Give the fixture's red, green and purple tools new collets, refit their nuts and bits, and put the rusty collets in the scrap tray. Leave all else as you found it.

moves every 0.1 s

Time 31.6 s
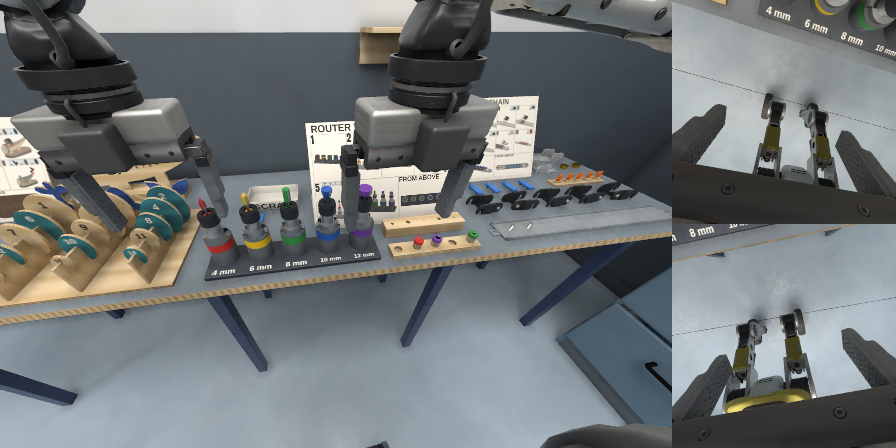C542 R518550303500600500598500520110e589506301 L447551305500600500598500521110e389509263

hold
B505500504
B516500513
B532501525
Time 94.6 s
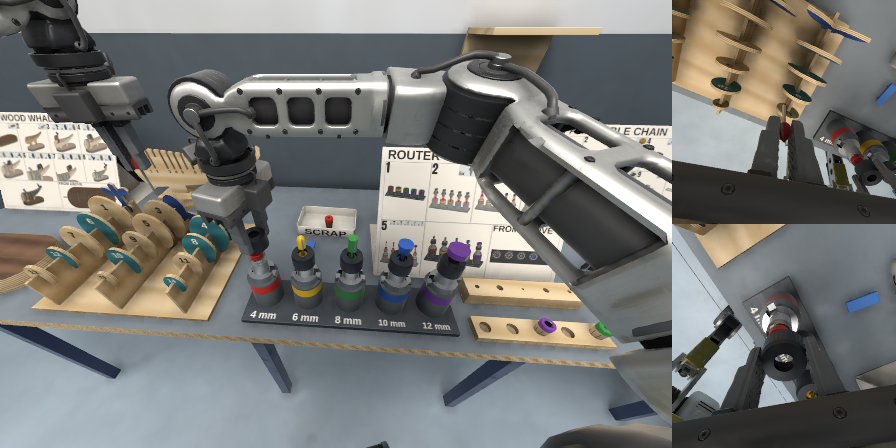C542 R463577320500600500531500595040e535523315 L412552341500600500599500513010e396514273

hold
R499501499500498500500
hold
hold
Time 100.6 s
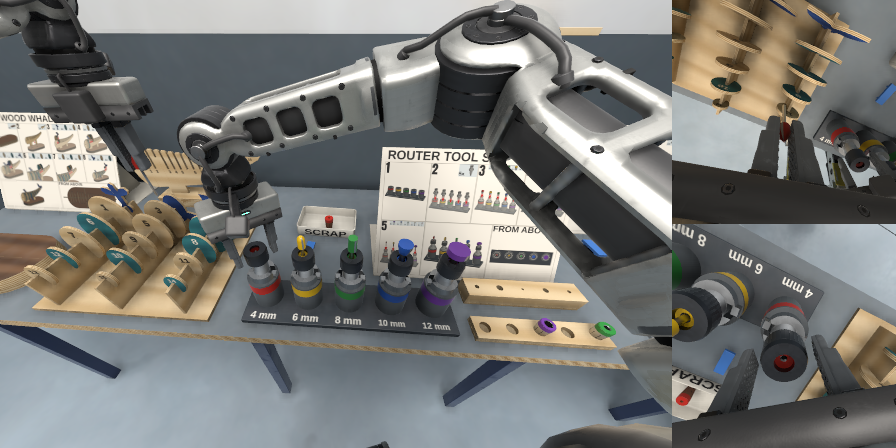C542 R462585319500600500424500435055e532514312 L412552341500600500599500513010e395514273

R500500500500443500500
R499500500500443500500
R500501500500443500500
R500500500500443500500
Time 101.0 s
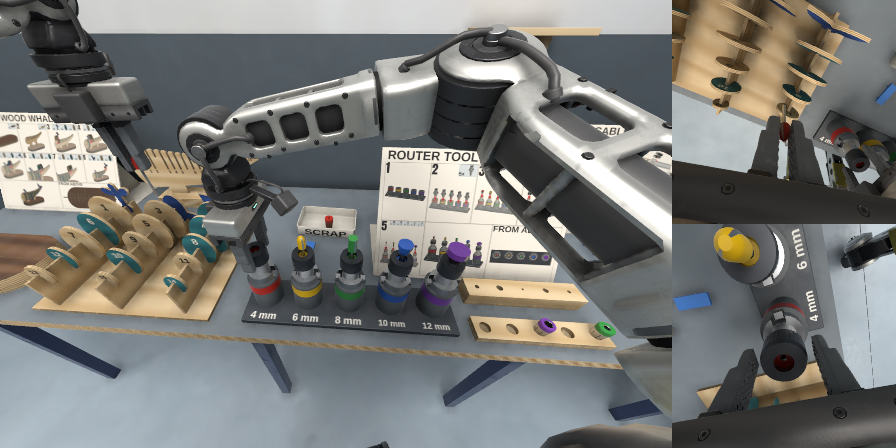C542 R462585319500600500497500400055e533518313 L412552341500600500599500513010e395514273

R500500500500443500500
R500500500500443501500
R501501500500444500500
R500500500501444500500e501504501
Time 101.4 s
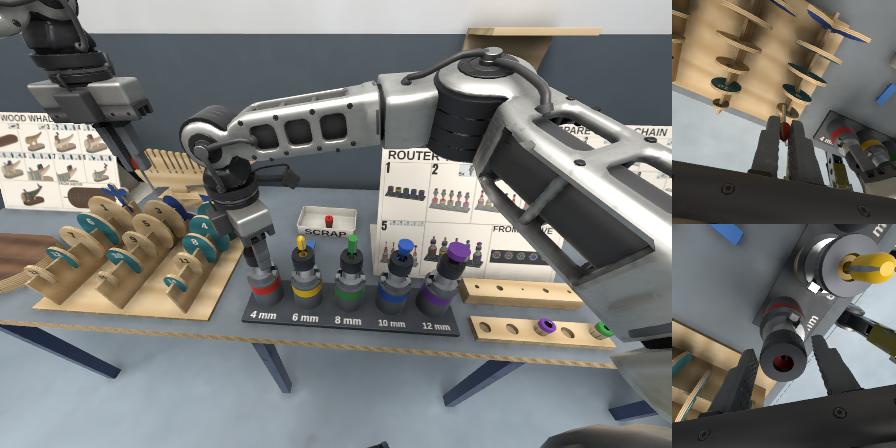C542 R462585319500600500565500424055e534522314 L412552341500600500599500513010e395514273

R499500500500443500500
R500500500500443500500
R501500500500443500500
R500500500500443500500
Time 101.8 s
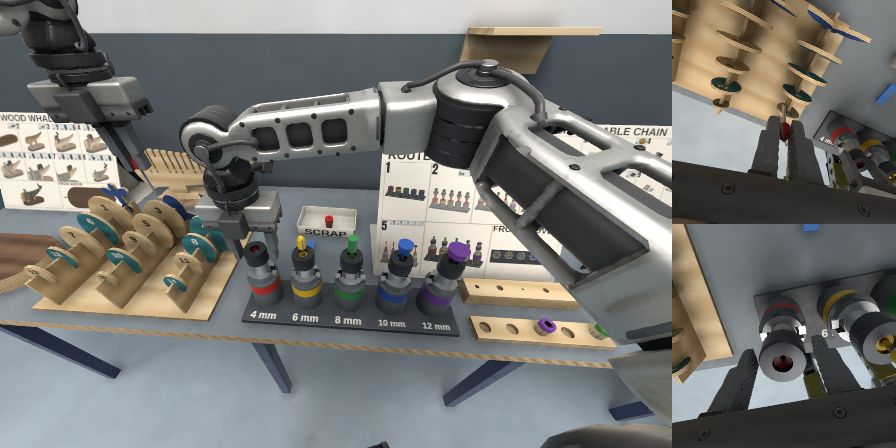C542 R462585319500600500600500507055e534524315 L412552341500600500599500513010e395514273

R500500500500443500500
R500500500501443500500
R500500500501446500500
R500500500500459500500
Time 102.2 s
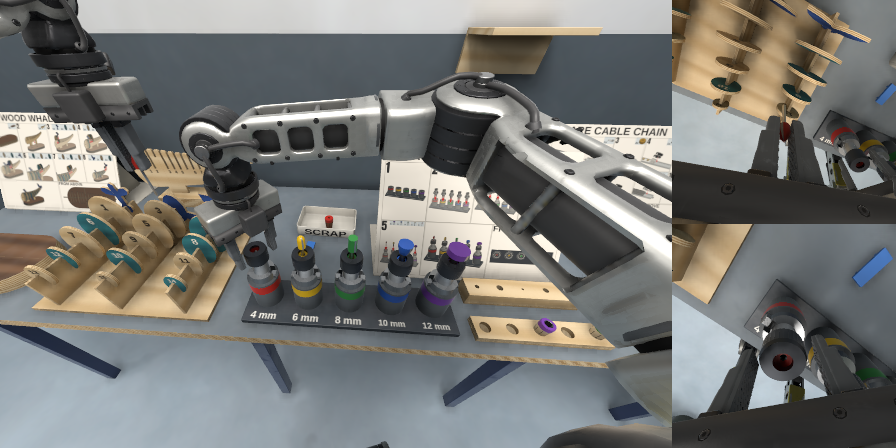C542 R462585319500600500569500572055e534526315 L412552341500600500599500513010e395514273

R500500500500475500500
R500500500500489500500
hold
hold
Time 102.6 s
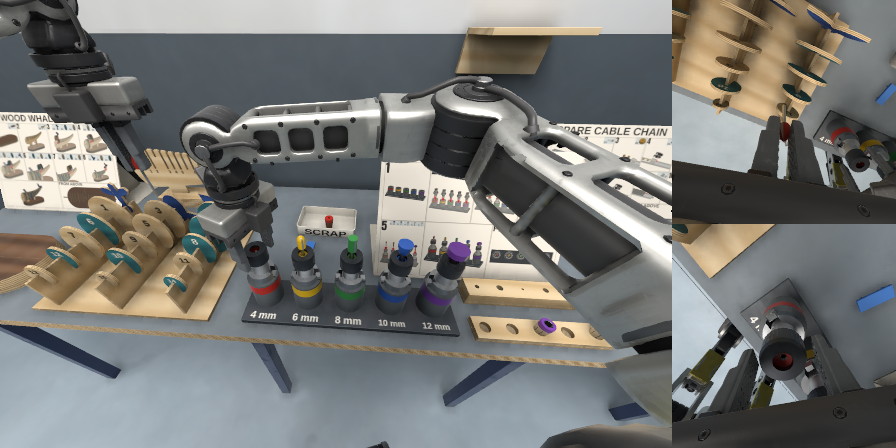C542 R462585319500600500543500590055e534527315 L412552341500600500599500513010e395514273

R500500500500500500460
R500500500500500500460
R500500500500500500460
hold
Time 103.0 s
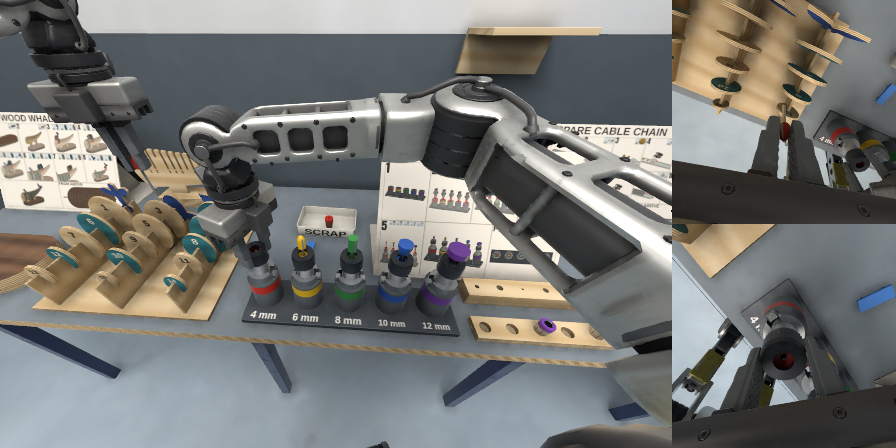C541 R462585319500600500543500590040e534527315 L412552341500600500599500513010e396514273

R500500500500504500500e499495499
R500500500500523500500
R500500500500543500500
R500500500500553500500
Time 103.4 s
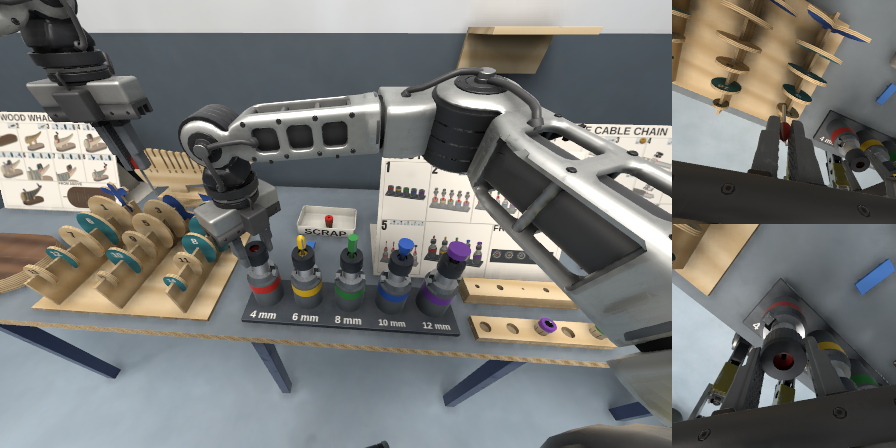C542 R462585319500600500569500572040e534525315 L412551341500600500599500513010e396514273

R500500500500556500500
R500500501499556500500
R500500501499556500500
R501500501500556500500
